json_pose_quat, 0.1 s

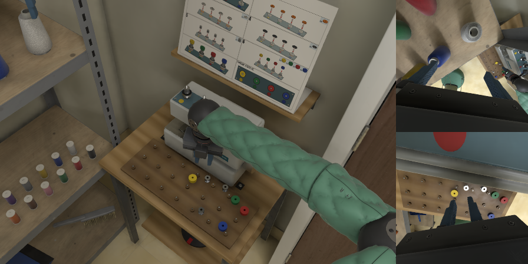R 780 -450 835, 6 -2 -100, -31 -95 0, 27. L 901 -10 1260, 0 0 -100, 0 -100 0, 110. Camera 178 -373 1715, 63 -6 -78, -7 -100 2
{"right": {"position": [0.780, -0.450, 0.835], "rotation": [0.003, 0.987, -0.158, 0.031], "gripper": 0.027}, "left": {"position": [0.901, -0.010, 1.260], "rotation": [0.001, -1.000, 0.000, 0.000], "gripper": 0.110}}

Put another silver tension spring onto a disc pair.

{"right": {"position": [0.778, -0.463, 0.788], "rotation": [0.004, 0.992, -0.119, 0.044]}, "left": {"position": [0.902, -0.010, 1.260], "rotation": [0.000, -1.000, 0.000, 0.000]}}
